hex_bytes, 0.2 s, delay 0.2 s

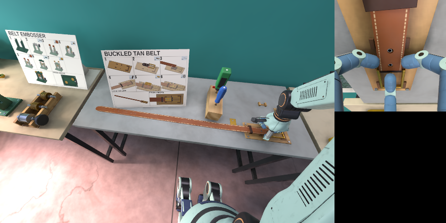R 512 594 256, 25 97 -5, 63 -12 77, 29, tips 0 -26 133, 22 14 134, -14 8 130. Base. Head 9 57. Camera 607, 0 84 54, 100 0 0

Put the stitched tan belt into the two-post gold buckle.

8057F7823800800800E69800800800800800800800800800800800800800800
